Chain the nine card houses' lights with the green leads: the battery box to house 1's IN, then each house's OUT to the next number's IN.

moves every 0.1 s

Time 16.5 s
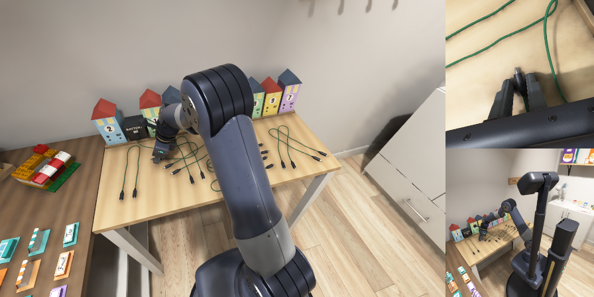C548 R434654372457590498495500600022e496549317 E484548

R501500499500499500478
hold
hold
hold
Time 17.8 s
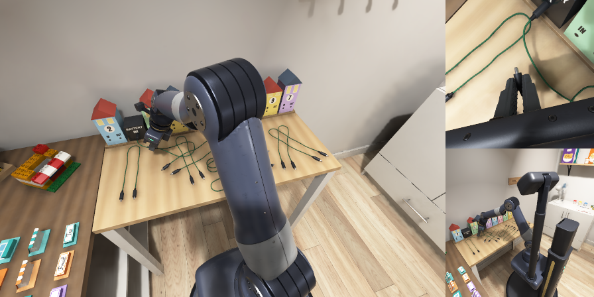C548 R433640376459591510525500597011e499545311 E484548

R496494522500541500500
R495496523500543500500
R495497522500543500500
R495498522500542500500
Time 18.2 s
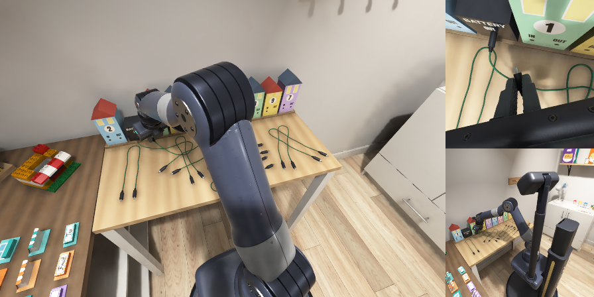C548 R430639386473591532577500563011e495546309 E484548

R496500522500540500500
R497506518500530500500
R498512513501520500500
R499514508501510501500
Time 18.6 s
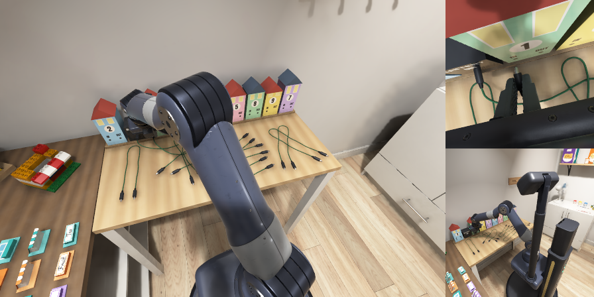C548 R429643393488591541596499529011e488551313 E484548

R499513505500503501500
R501507502
hold
R501499499
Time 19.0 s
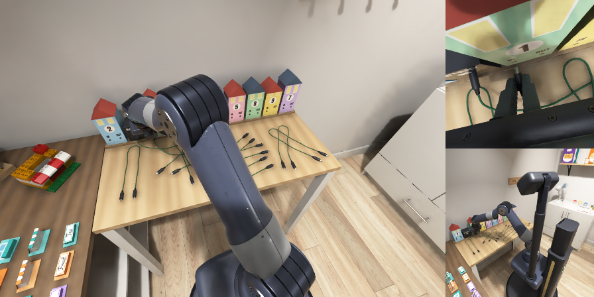C548 R429646394488591540596500528011e486553315 E484548

hold
hold
R501499501501500500500
R500499504
R499499507501500500500
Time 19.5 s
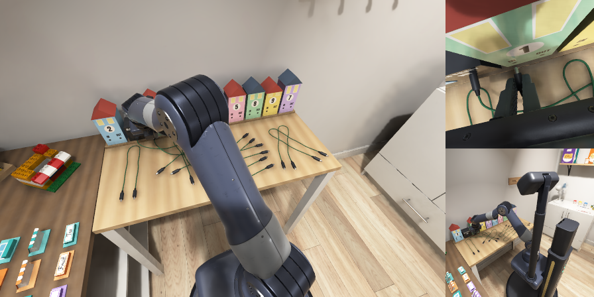C548 R428646395488590541596500528011e486553315 E484548

R499499508
R498499509
R497499511501500501500
R498499510
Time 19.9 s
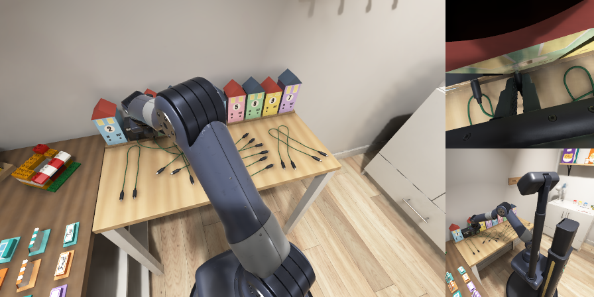C548 R428646398489591541596499528011e485555317 E484548

hold
R499499504
hold
hold
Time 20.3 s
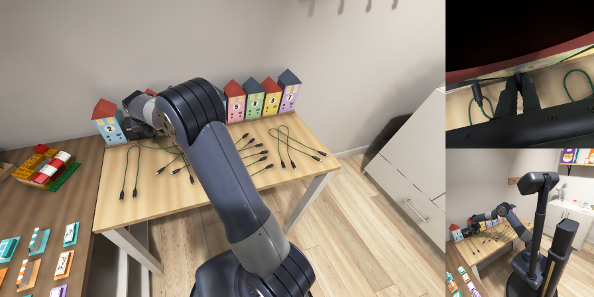C548 R427646399488590541596500528011e485556318 E484548

hold
hold
hold
hold
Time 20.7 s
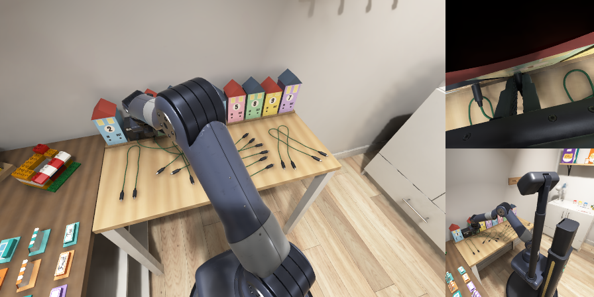C548 R427646399488590541596500528011e485556318 E484548

hold
hold
hold
R500499502
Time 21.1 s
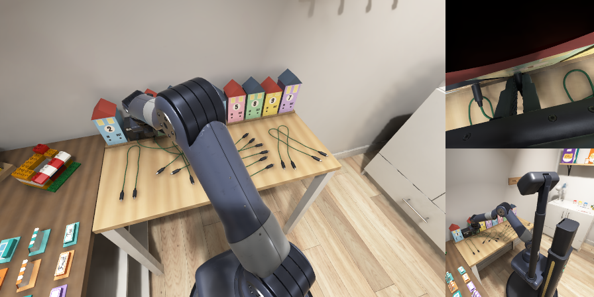C548 R427646399488590541596500528011e485556318 E484548

R500499500501500501513
R501499499
hold
R501499499
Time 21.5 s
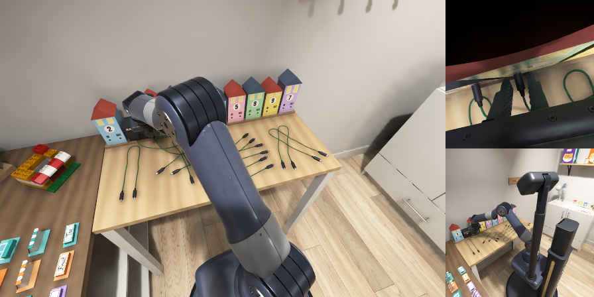C548 R427646399488590542596500528024e485555317 E484548

R501498499
R501494496
R502489492500497500505
R501486484500489500500
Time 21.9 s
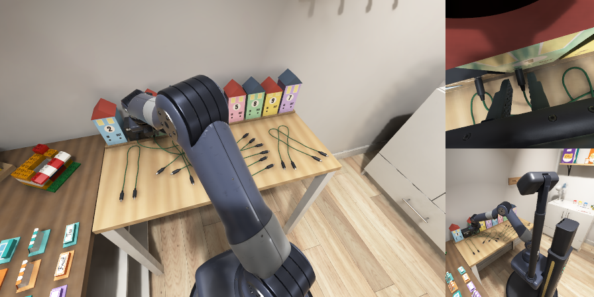C548 R428643396486590541595500532029e486554316 E484548

R500485478500480500500
R497490472500469500500
R495496470500461500500
R494499470500458500500
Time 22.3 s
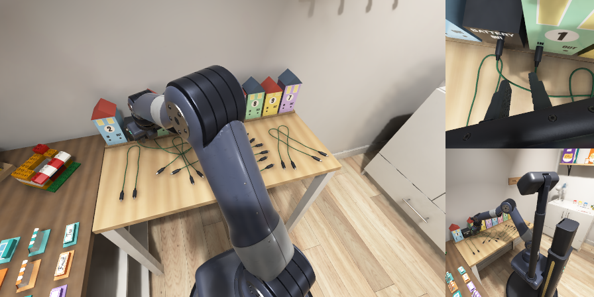C548 R426640385469590530569500572029e492547310 E484548

R494500469500456500500
R493500468500455500500
R493500468500455500500
R493500468500455500500
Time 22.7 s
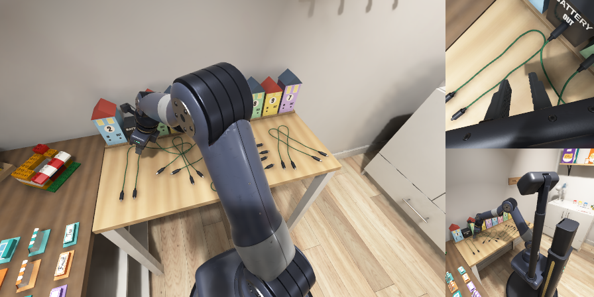C548 R422640371457590505511500599029e494546310 E484548

R493500469500455500500
R493500468500454500500
R493499468500455500500
R494500468500456500500
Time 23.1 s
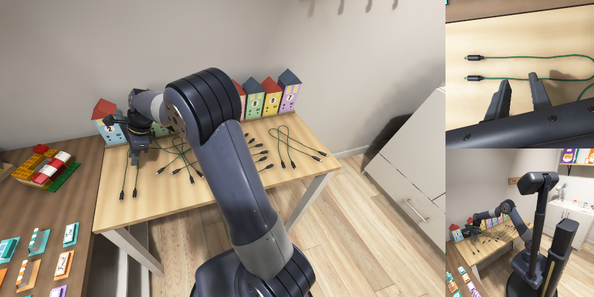C548 R419640357464591477446500584029e491549313 E484548

R494500468500456500503
R494500468500456500500
R494500469500456500500
R494500469500456500500
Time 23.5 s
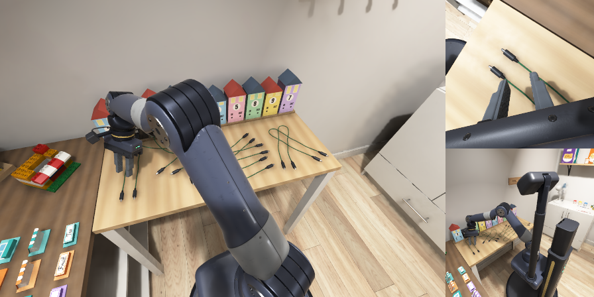C548 R416641344486591460406500534032e483554313 E484548

R494501470500457500500
R495507473500463500500
R497512479500471500500
R498515487500482501500
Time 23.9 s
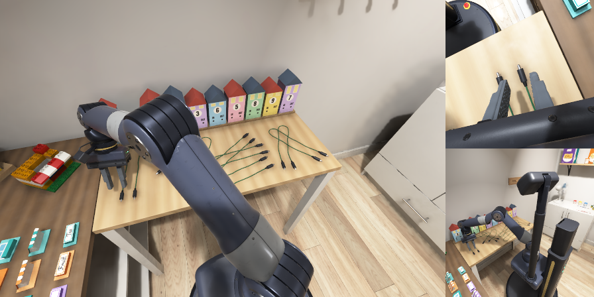C548 R414644334507591458401500483032e474560311 E484548

R499514494500492501500
R501508498
hold
hold
R501499500
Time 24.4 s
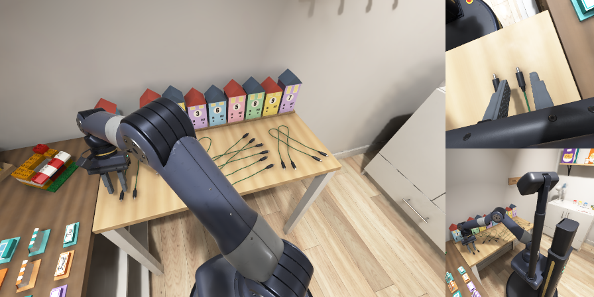C548 R414648333508591459402500479032e472561311 E484548

R501500500500500500490
R501503499
R502507498
R502511498
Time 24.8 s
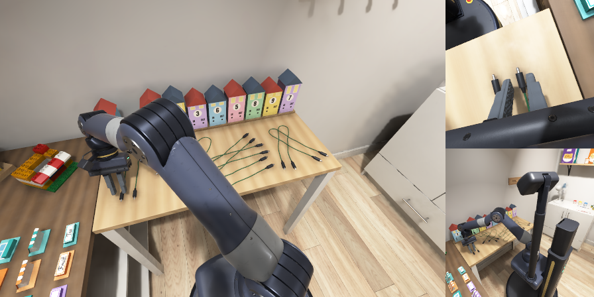C548 R414650333509591458402500479022e471562311 E484548

R501513499
R501511500
R501507500
R501503500
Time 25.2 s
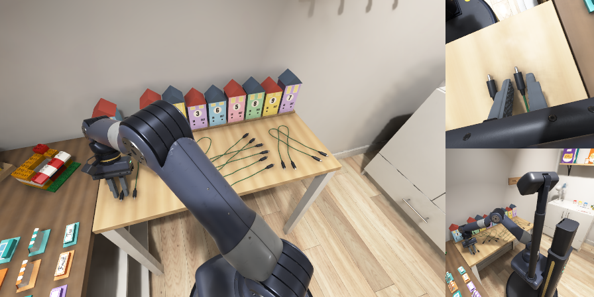C548 R414654333509591459402500479022e470563312 E484548

hold
R501500499500499500478
hold
R501500499500500500500
hold
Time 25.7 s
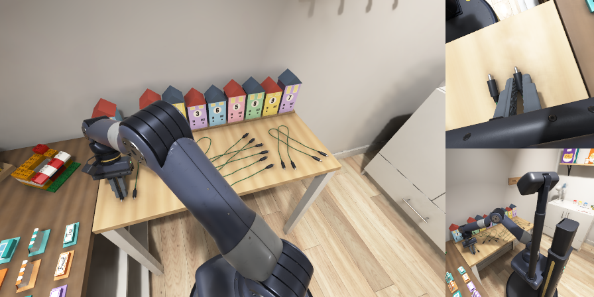C548 R414654333509591459402500479011e470563312 E484548

hold
hold
R501494500
R501487500
R501476501500502501500
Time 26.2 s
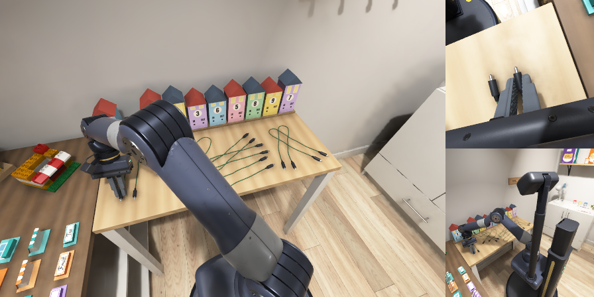C548 R414652333509591459402500479010e471562311 E484548

R502469503500505500500
R505472509500514500500
R508481516500524500500
R511489523500533500500
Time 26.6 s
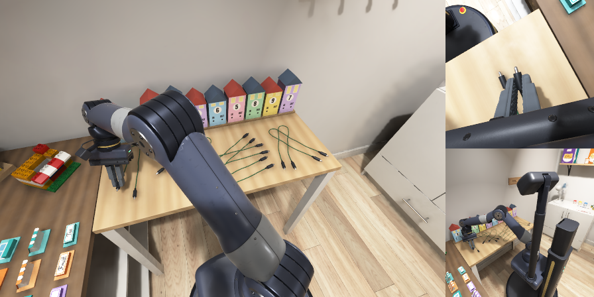C548 R416641336500591458400500499010e477557311 E484548

R512495528500539500500
R512498529500541500500
R512498530500542500500
R513498530500542500500
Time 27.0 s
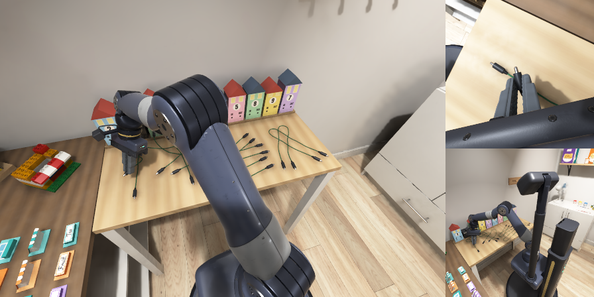C548 R420640349476591465418500557010e487551313 E484548

R513498529500541500500
R513497529500542500500
R512497530500543500500
R512498529500541500500
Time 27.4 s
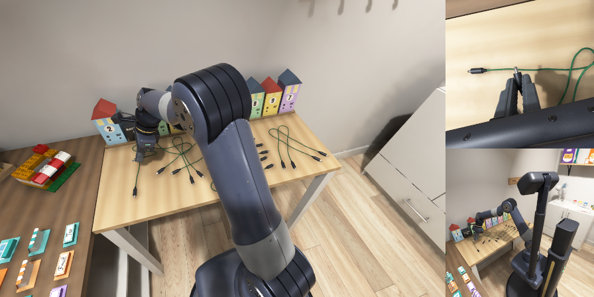C548 R425639362460591486467500594010e495546311 E484548

R513498529500542500500
R513498529500542500500
R513498529500542499500
R513499529500542499500
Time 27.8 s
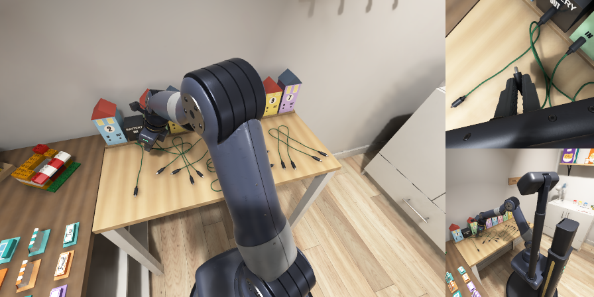C548 R431639375460591511529501596010e498544309 E484548

R512498529500543500500
R512498529500542500500
R512498529500542500500
R511501527500538500500
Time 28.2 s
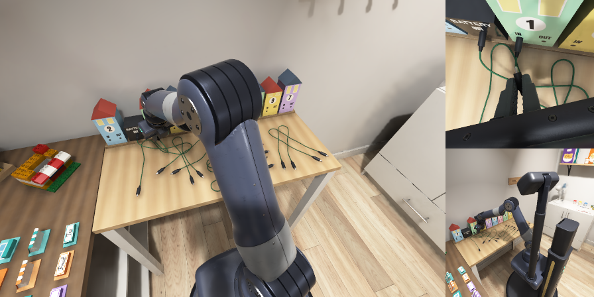C548 R436639388474591533580501560010e497545309 E484548

R510505524500533500500
R507510518500523500500
R503514512501512500500
R501513506501505500500
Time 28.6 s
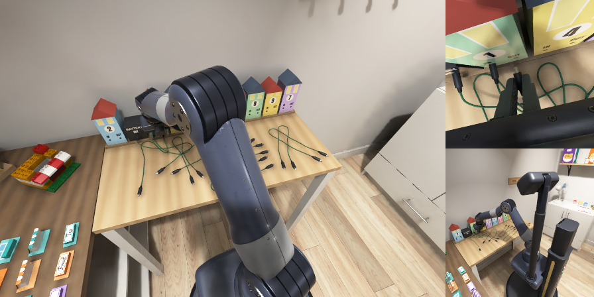C548 R438643396487591540596500529010e492549314 E484548

R500509503
hold
R501501500
hold
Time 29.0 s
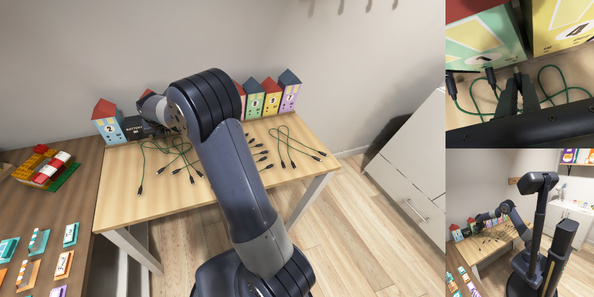C548 R438646397488590541596500528010e491550315 E484548

hold
R501499502
R500499505501500500500
R499499508
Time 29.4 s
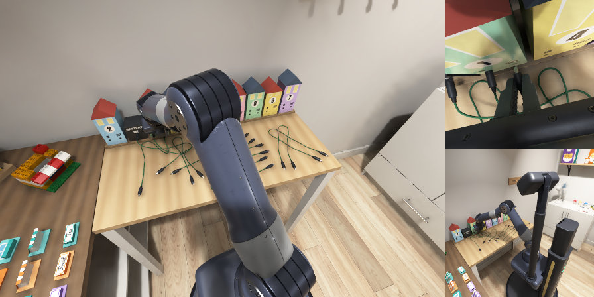C548 R438646398488590541596500528010e491551315 E484548

R498499509
R498499509
R498499510501500501500
R498499509
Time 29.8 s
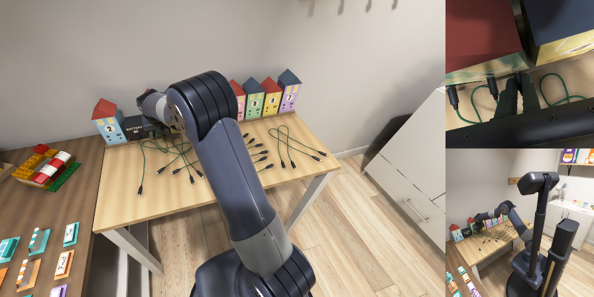C548 R437646401488591541596500528010e490553318 E484548

hold
hold
R500499501
R501499499502500501514
hold
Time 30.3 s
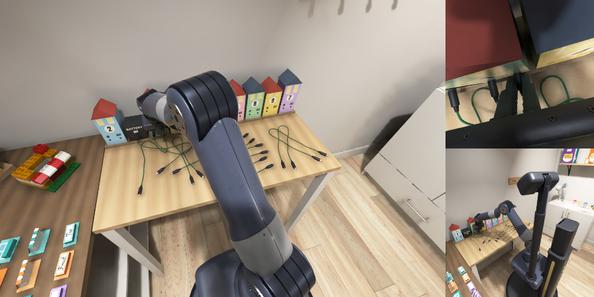C548 R437646401488590542596500528010e490553317 E484548

hold
R501499499500500500500
R501498498
R501494496
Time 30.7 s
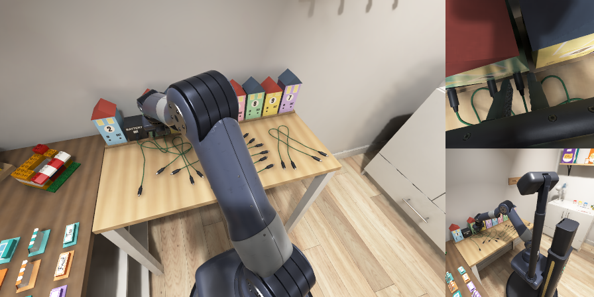C548 R437646401488590542596500528024e490552317 E484548

R502490493500498500504
R502486486500490500500
R501486479500481500500
R498490474500471500500
